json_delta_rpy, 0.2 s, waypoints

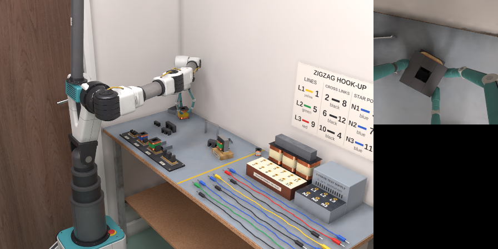R 688 169 850, 8 3 -100, -29 -95 -5, 52, tips 0 -56 199, 18 10 199, -18 10 200. Base. Camera -622 -1761 1837, 51 75 -42, 82 -57 0

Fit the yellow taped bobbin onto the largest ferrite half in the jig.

{"arm": {"position": {"x": -3.9, "y": -4.0, "z": 33.5}, "rotation": {"roll": 0.8, "pitch": 0.0, "yaw": 0.6}, "grip": 0.21, "thumb": {"thumb_x": 0.0, "thumb_y": 16.2, "thumb_z": -0.8}, "index": {"index_x": -6.7, "index_y": -11.9, "index_z": -3.6}, "middle": {"middle_x": 7.1, "middle_y": -12.9, "middle_z": -3.8}}, "base": {"forward": 0.1, "left": 0.0, "turn_left": 0.0}}
